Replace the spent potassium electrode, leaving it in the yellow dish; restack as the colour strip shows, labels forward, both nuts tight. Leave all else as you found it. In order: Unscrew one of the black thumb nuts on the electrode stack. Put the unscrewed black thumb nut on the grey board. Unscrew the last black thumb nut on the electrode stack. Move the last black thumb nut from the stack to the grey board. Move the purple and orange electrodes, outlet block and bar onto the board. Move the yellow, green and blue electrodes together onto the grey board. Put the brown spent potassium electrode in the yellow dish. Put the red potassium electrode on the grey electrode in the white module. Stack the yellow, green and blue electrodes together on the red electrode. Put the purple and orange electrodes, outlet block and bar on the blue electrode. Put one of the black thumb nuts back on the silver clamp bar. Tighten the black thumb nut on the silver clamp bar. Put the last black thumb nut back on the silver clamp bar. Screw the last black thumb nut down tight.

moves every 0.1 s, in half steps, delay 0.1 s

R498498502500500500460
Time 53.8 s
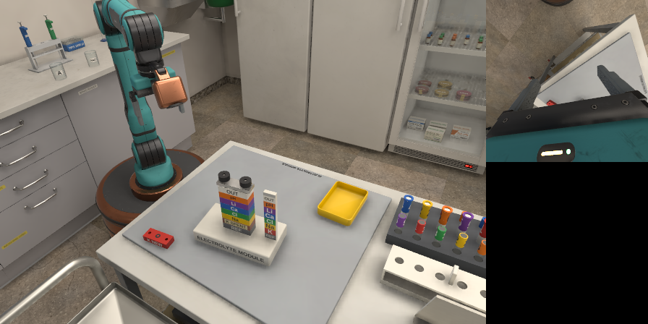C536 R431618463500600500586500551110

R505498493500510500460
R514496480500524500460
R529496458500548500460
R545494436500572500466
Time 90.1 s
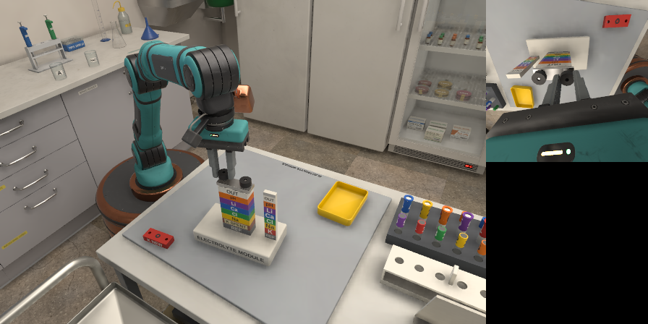C536 R479620394500600500404500527024

R498486502
R498470502
R496460499500516500500
R488466492500542500500
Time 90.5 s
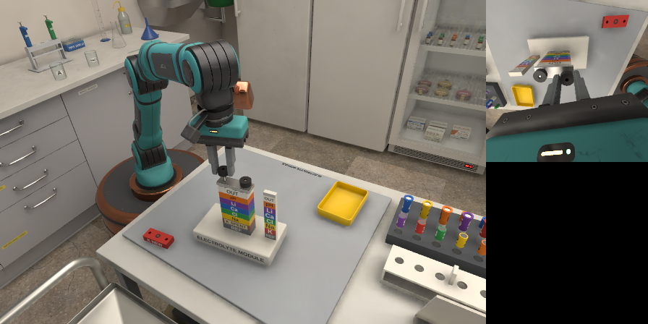C536 R479617394500600500404500527024

R480480484500572500500
R474494475500594500500
R471504472500606500500
R471512472500612500500
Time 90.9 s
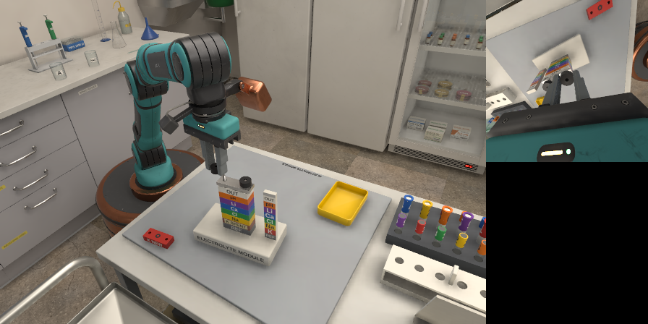C536 R475614390500600501429499570024

R472516476498614500500
R475522479498614500500
R478528483498614500500
R480532486498614500500
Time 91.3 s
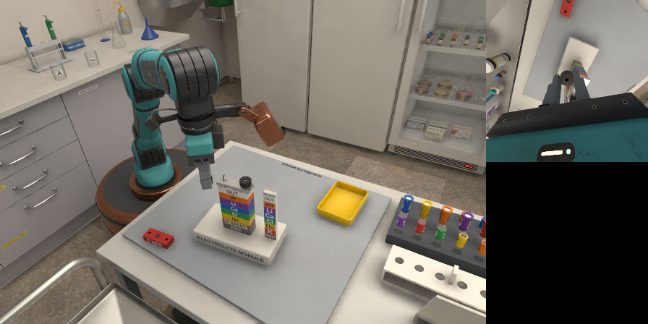C536 R470618385500600501497499600024

R483532488498614500500
R483534489498612500500
R484534491498612500500
R484536491498614500500
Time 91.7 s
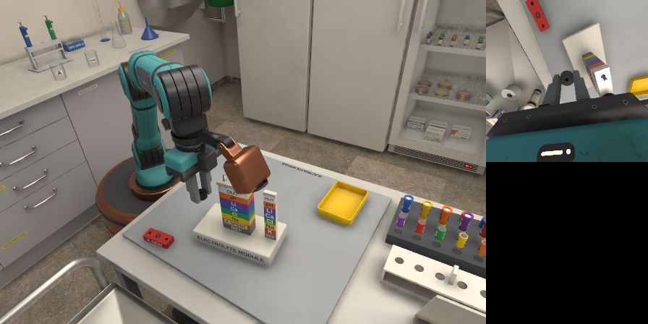C536 R467625383500600501566500575024

R486538493500614500500
R486540493500614500500
R486540493500612500500
R487540495498614502500
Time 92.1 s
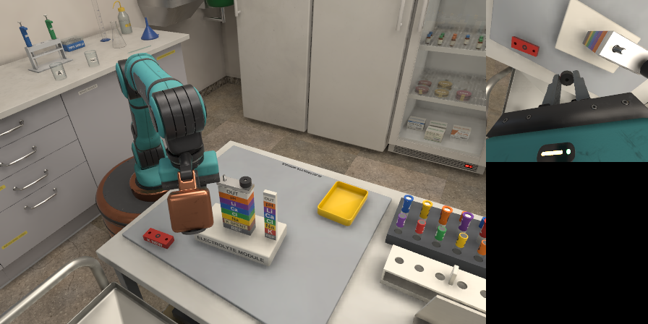C536 R463634380501600501600499499024

R487540495498614502500
R487540495500614502500
R485540495500614500500
R487540495500614500500
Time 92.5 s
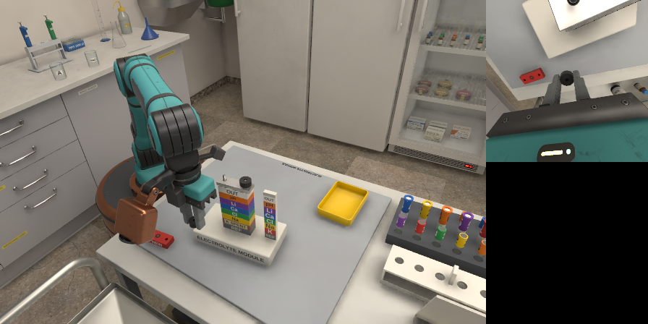C536 R461641379500600500578500437024

R487540495500612502500
R488540494500612502500
R488540492500614502500
R487540495500614500500
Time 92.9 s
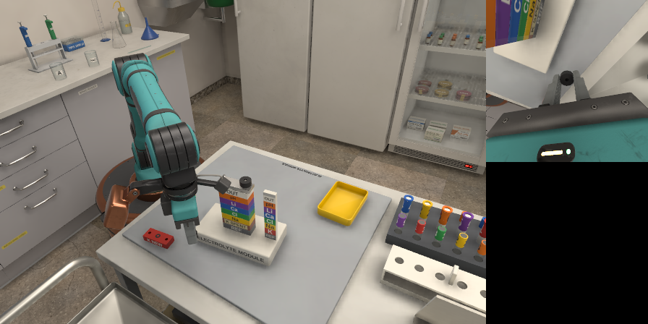C536 R459649378500600500513500401024

R487544495500606500500
R489550496500594500500
R493550497500570500500
R496542501500536500500
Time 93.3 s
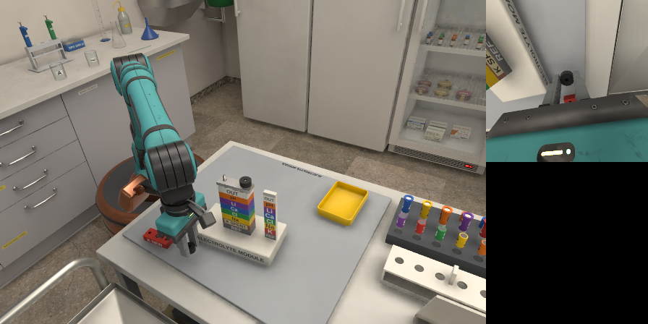C536 R456659376500600500448500415024

R498526502500512500500
R498510502
hold
hold
R500500502500500500512
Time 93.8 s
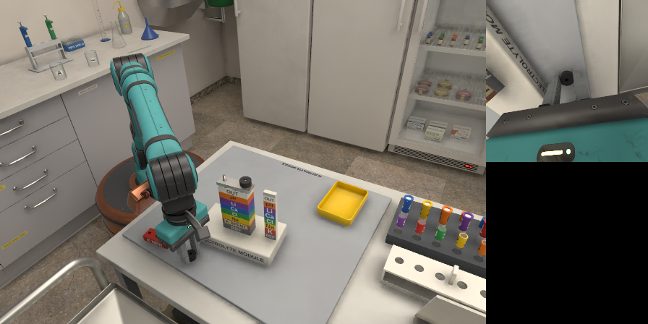C536 R456664376500600500439500421024

hold
hold
hold
hold
hold
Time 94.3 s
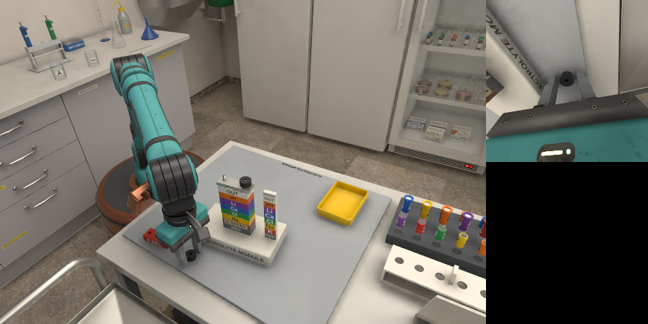C536 R456664376500600500439500421036

R498480502
R500462502500498500500
R507434503500494500500
R515416503500490500500
R525400502500486500500
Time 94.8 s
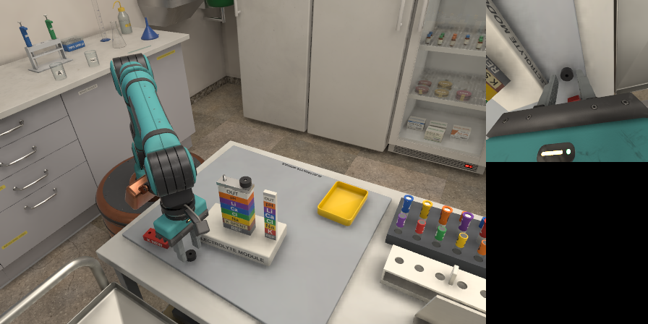C536 R456658376500600500440500420036

R530392503500484500500
R534390505500482500500
R539390508500480500500
R550398513500480500500
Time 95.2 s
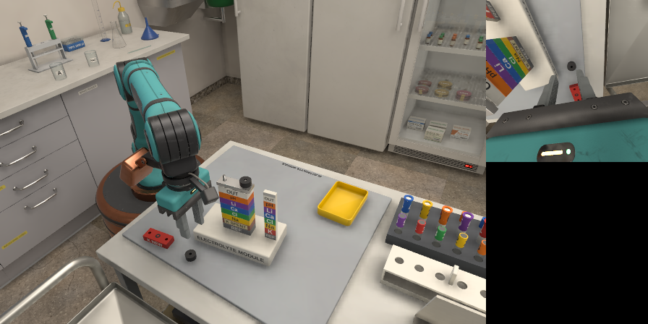C536 R462638376500600500449500414036

R560406521500480500500
R575424532500480500500
R585438540500480500500
R586458546500484498500
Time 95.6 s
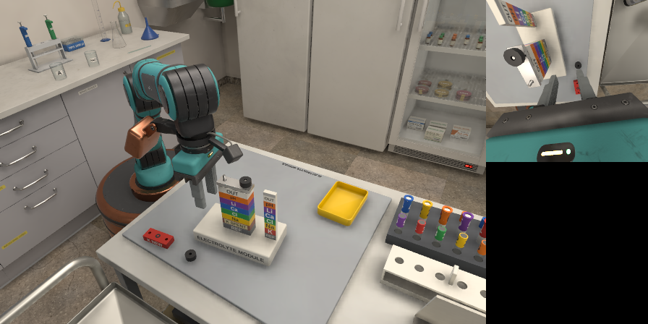C536 R474619380500600500462500407036

R580476545500486498500
R562486537500490500500
R543492525500494500500
R524498513
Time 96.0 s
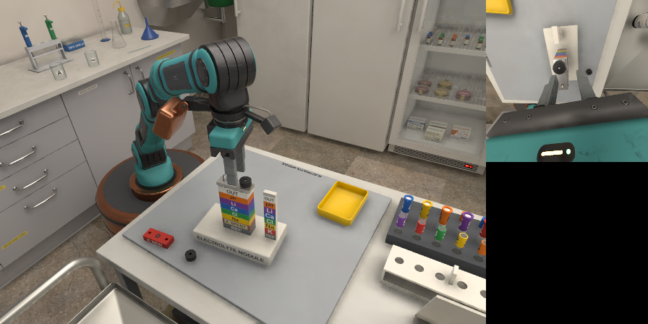C536 R487614387500600500470500405036

hold
hold
hold
hold
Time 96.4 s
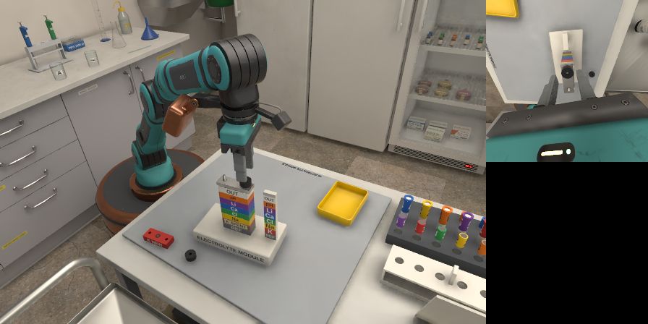C536 R491615389500600500470500404036

R498498502500498500500
hold
hold
hold
R498512502500490500500
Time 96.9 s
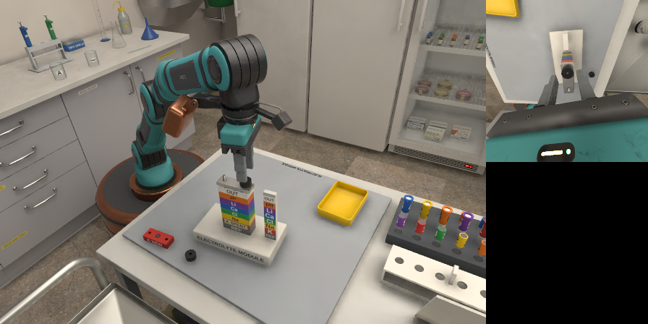C536 R491615389500600500471500404036

R498524500500482500500
R498532502500484500500
R498530502
R498518502
